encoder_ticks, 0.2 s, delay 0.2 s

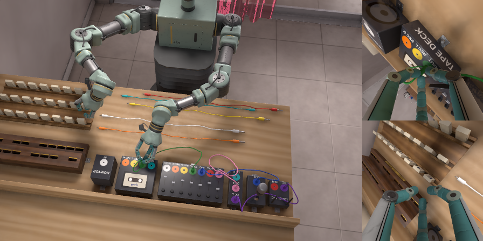R joints 111 42 -105 84 134 -141 -3, 553 -407 158, 3 -53 -85, -5 85 -53, 22, tips 0 -19 147, 17 9 146, -16 9 147. L joints 92 -1 -95 60 77 -61 69, 726 -113 81, 66 -28 -69, -65 24 -72, 10, tips 0 15 146, 8 -8 144, -9 -8 144. Torso joints 225. Base. Camera 1319 105 1511, -49 -5 -87, -12 99 1
3314,2526,851,3008,3571,443,2017,22,0,-19,147,17,9,146,-16,9,147,3096,2037,967,2728,2924,1349,2833,10,0,15,146,8,-8,144,-9,-8,144,225,0,0,2048

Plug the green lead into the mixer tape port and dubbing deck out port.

3312,2524,852,3003,3570,442,2013,22,0,-19,147,16,9,147,-16,10,146,3081,2032,962,2716,2927,1352,2824,0,0,15,146,-3,0,137,1,0,137,224,0,0,2048
